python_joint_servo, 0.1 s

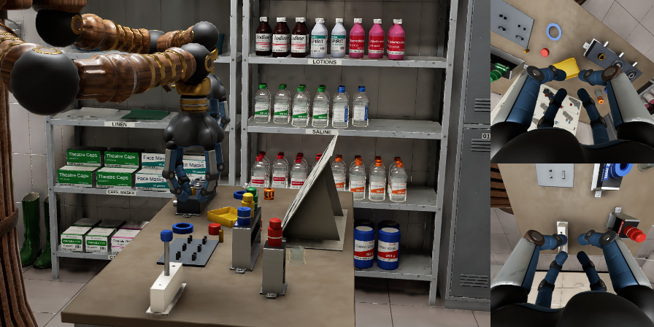R joints 51 80 -94 124 80 -92 116, 555 -174 219, 1 1 -100, 73 -68 0, 35, tips 0 -27 179, 28 0 179, 0 28 179, -28 0 179. L joints 75 80 -89 136 83 -97 45, 478 318 259, 0 0 -100, -96 27 0, 40, tips 0 30 179, 30 0 178, 0 -30 178, -30 0 179. Torso joints 412. Base. Camera 872 -1638 601, -14 97 -21, 99 14 1
right.servo_j([0.898, 1.403, -1.633, 2.166, 1.390, -1.602, 2.017])
right.gripper.move(0.035)
right.move_thumb(0.000, -0.027, 0.179)
right.move_index(0.028, 0.000, 0.179)
right.move_middle(0.000, 0.028, 0.179)
right.move_ring(-0.028, 0.000, 0.179)
left.servo_j([1.302, 1.405, -1.561, 2.372, 1.457, -1.697, 0.785])
left.gripper.move(0.040)
left.move_thumb(0.000, 0.030, 0.179)
left.move_index(0.030, 0.000, 0.178)
left.move_middle(0.000, -0.030, 0.178)
left.move_ring(-0.030, 0.000, 0.179)
torso.move(0.412)
base.move(0.000, 0.000, 0.000)

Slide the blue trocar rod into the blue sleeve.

right.servo_j([1.021, 1.404, -1.653, 2.224, 1.388, -1.603, 1.955])
right.gripper.move(0.036)
right.move_index(0.027, 0.000, 0.179)
right.move_ring(-0.027, 0.000, 0.179)
left.servo_j([1.301, 1.404, -1.565, 2.372, 1.453, -1.696, 0.786])
left.move_index(0.029, 0.000, 0.178)
torso.move(0.414)
